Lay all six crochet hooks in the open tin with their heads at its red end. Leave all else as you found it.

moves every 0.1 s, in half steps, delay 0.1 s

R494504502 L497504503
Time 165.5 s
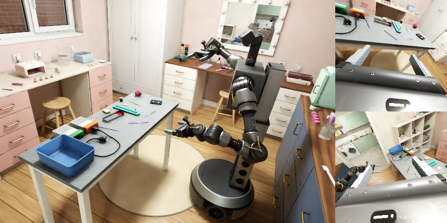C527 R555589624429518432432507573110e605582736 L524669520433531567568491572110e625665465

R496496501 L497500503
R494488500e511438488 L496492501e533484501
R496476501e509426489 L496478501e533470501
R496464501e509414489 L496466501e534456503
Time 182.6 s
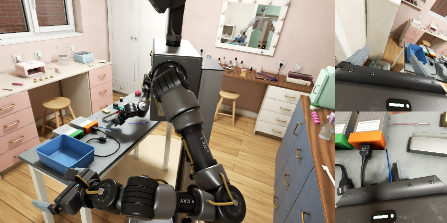C527 R417698554428568515521500598029e483630602 L431625356413531537537491593110e550620344

R499512498
hold
R500504500
hold
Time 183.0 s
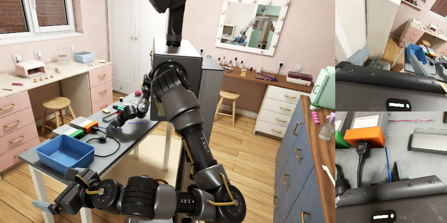C527 R417701554428568515521500598029e483630602 L431625356413531537537491593110e550620344

hold
R500504500499500498470
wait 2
R499504496500500500500
hold
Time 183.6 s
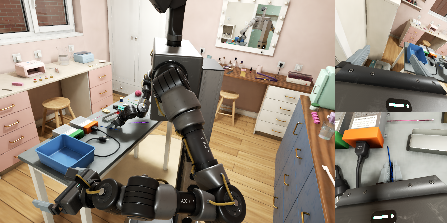C527 R417701555428568515521500598003e483630602 L431625357413531538537491593110e550620344

hold
hold
hold
hold
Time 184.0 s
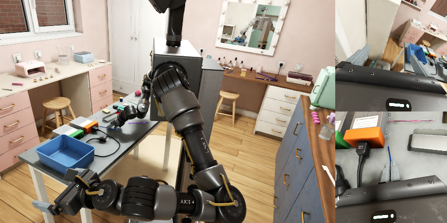C527 R417701554428568516521500598002e483631601 L431625356413531537537491593110e550620344

hold
R500482500
R500460503499496498500
R499446514500486500500
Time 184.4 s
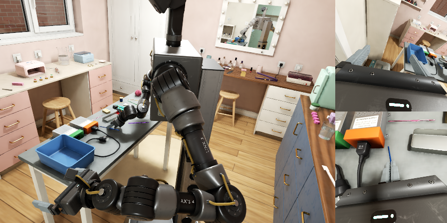C527 R417700554428568516521500598002e483630602 L431625356413531537536491593110e550620344

R499450527500474500500
R499462533500466500500
R502476536500462500500
R504488536500460500500
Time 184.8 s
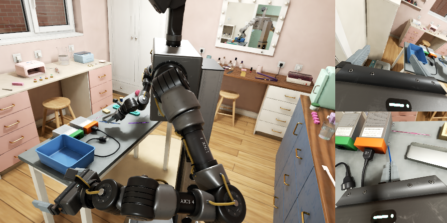C527 R416690558427568506507500600002e483618613 L431625356413531537537491593110e550620344

R506494537499460498500
R504496539499460498500
R503498540499460498500
R503500540499460498500
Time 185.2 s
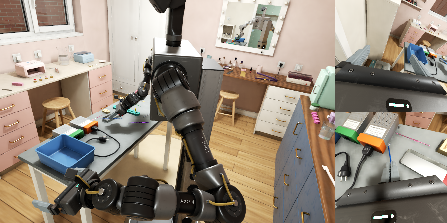C527 R417688566428568484478499597002e485598624 L431625356413531537537491593110e550620344

R504500539499460498500
R503500537500462500500
R503500537500462500500
R501502538500462500500
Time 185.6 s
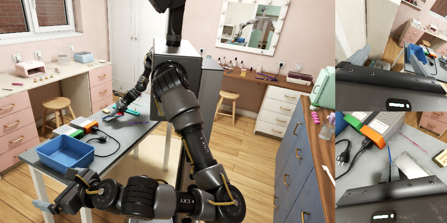C527 R418688573434568468456500590002e486591627 L431625356413531537537491593110e550620344

R503502540500460500500
R503504540500462500500
R503504537500462500500
R503506534499466498500
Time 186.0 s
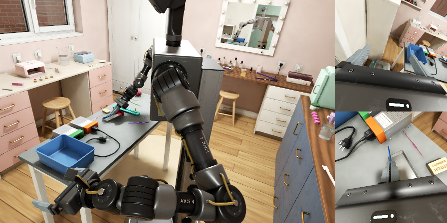C527 R418689580445568452434500575002e486587629 L431625356413531537537491593110e550620344

R504506529499472498500
R501506520500478500500
R500506513500486500500
R501504507500492500500
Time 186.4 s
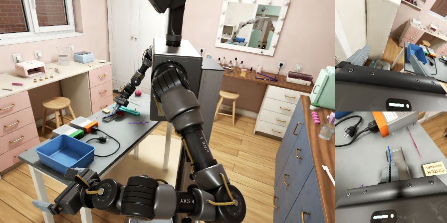C527 R419690586456568441420500561002e484587628 L431625356413531537537491593110e550620344

R501502504
hold
hold
R500518503503500500500
R501536504
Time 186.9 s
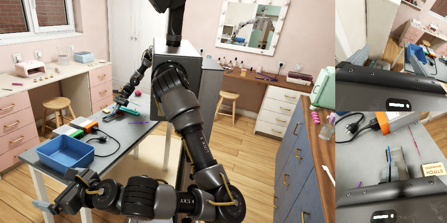C527 R419690587458568440418500558002e483587628 L431625356413531537537491593110e550620344

R503544503502500499500
R501538502502502499500
R501526502
R500518500
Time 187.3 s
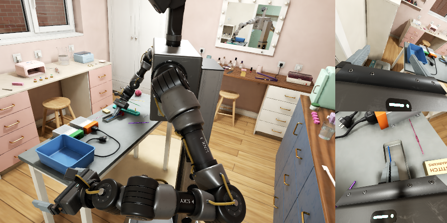C527 R419698588458569441418500558002e481593626 L431625356413531537537491593110e550620344

hold
hold
R500500500
hold
hold
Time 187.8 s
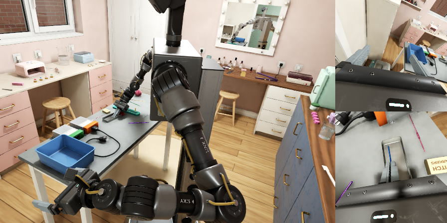C527 R419700588458569441419500558002e481594625 L431625356413531537537491593110e550620344

R500500500500500500510
R500500500500500500507
hold
hold
hold
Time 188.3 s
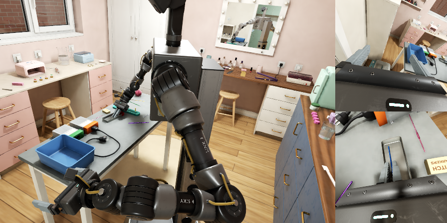C527 R419700588458569441419500558008e481594625 L431625356413531537537491593110e550620344

hold
hold
hold
R500476500
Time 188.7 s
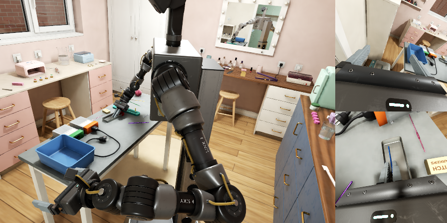C527 R419700588458569441419500558008e481594625 L431625356413531537537491593110e550620344

R503454503500502500500
R508444522500514500500
R517452541500526500500
R524468559498536501500
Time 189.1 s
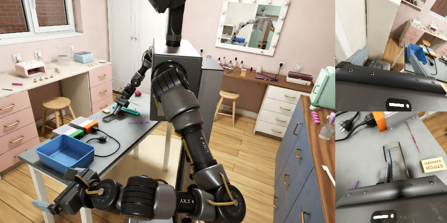C527 R420692590455569444422500563008e483588628 L431625356413531537537491593110e550620344

R525482566498540501500
R526492567497542503500
R523496567498542501500
R525500566498542501500
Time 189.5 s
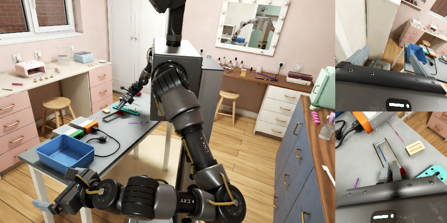C527 R425688603441568457442500581008e490582631 L431625356413531537537491593110e550620344

R525500566500542503500
R528500566500542503500
R528500566500544503500
R526500567500544503500
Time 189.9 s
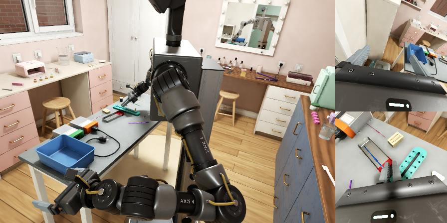C527 R430688616430567475467500594008e494581631 L431625356413531537537491593110e550620344

R528502566500542503500
R528500566501542502500
R528502566500542500500
R526500567501542502500
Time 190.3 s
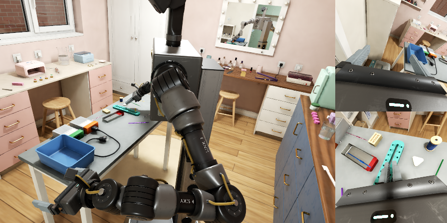C527 R436688629425567497495500600008e496581632 L431625356413531537537491593110e550620344

R526500567500544503500
R528500566500544503500
R528502566501542502500
R528504566501542502500
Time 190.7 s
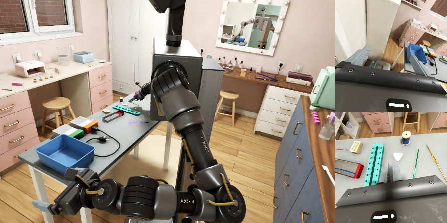C527 R442688643427565521528500596008e498581632 L431625356413531537537491593110e550620344

R526506564501542502500
R526508557501538502500
R522510550503532500500e493506498
R514508535500524500500
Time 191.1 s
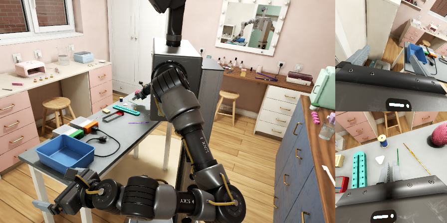C527 R447690654433565537549500587008e498582631 L431625356413531537537491593110e550620344

R510506523500516500500
R506504513
R504504507502504499500
hold
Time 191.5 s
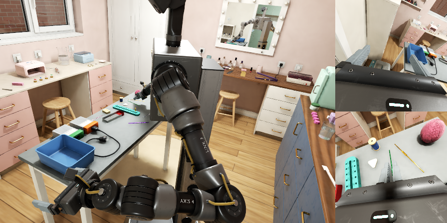C527 R449691658437564544557500582008e497583631 L431625356413531537537491593110e550620344

hold
hold
R493510501500500500521
R487520503
R485532505
